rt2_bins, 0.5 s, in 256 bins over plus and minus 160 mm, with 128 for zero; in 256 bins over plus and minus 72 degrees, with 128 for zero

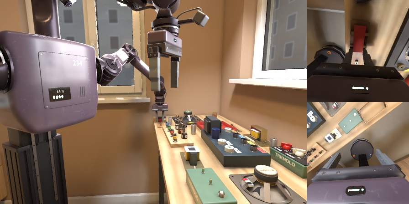R 440 58 316, 0 0 -100, 0 -100 0, 110. L 106 720 22, 0 0 -100, 86 51 0, 31. Base. Camera 612 -341 338, -46 87 -15, 89 46 -2

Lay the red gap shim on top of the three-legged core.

0 128 128 128 128 128 128 0 129 126 145 128 128 122 194 128 128 128
